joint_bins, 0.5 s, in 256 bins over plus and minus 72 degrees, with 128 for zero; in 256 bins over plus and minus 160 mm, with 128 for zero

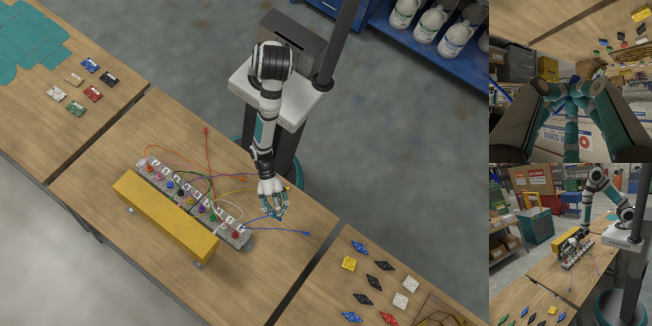R joints -33 33 140 -28 -46 -26, 431 346 291, 42 68 -60, -17 71 69, 7, tips 0 -12 145, 10 -4 143, 7 8 144, -5 10 145, -11 -6 145. Torso joints 935. Base. Camera 1022 525 1965, -37 -22 -90, -61 79 6

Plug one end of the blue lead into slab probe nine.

153 132 127 130 124 107 0 128 128 128 128 128 128 128 128 128 128 128 128 128 128 128 128 128 128 128
